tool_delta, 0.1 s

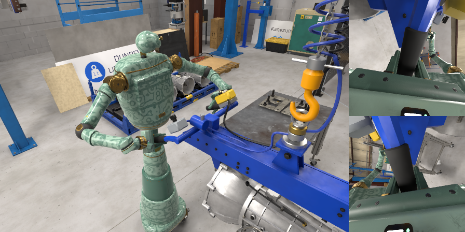R -87 712 942, 79 28 55, 9 83 -55, 34. L 211 714 1236, -57 28 -78, -55 -83 11, 34. Base. Camera 1418, -2 52 85, 100 4 0

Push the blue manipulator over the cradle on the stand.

R504503501500500501466 L504497501499500500466 B515500500
